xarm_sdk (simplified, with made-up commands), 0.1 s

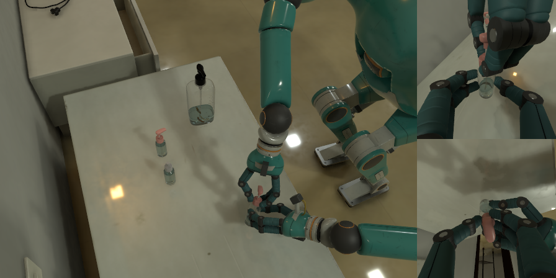R 607 209 543, 26 35 -90, -82 57 -2, 12, tips 0 -15 144, 12 12 146, -12 16 147. L 612 232 509, 57 -70 -43, -81 -41 -41, 23, tips 0 20 145, 12 -21 146, -12 -18 146. Camera 886 600 1455, -20 -55 -81, -94 35 0
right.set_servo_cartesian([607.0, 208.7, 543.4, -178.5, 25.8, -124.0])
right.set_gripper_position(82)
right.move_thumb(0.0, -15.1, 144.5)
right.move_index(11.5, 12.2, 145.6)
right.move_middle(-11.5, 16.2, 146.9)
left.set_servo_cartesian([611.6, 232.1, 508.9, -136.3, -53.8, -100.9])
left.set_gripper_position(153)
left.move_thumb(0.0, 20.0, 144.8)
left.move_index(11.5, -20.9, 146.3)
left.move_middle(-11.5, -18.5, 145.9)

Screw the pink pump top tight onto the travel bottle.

right.set_servo_cartesian([607.7, 208.6, 543.6, -178.6, 25.8, -123.9])
right.set_gripper_position(0)
right.move_thumb(0.0, -0.1, 138.0)
right.move_index(11.5, 1.8, 141.1)
right.move_middle(-11.5, -1.3, 139.4)
left.set_servo_cartesian([611.1, 231.8, 508.4, -136.1, -53.7, -101.1])
left.set_gripper_position(53)
left.move_thumb(0.0, 1.5, 137.8)
left.move_index(11.5, -1.5, 138.6)
left.move_middle(-11.5, -5.2, 141.1)
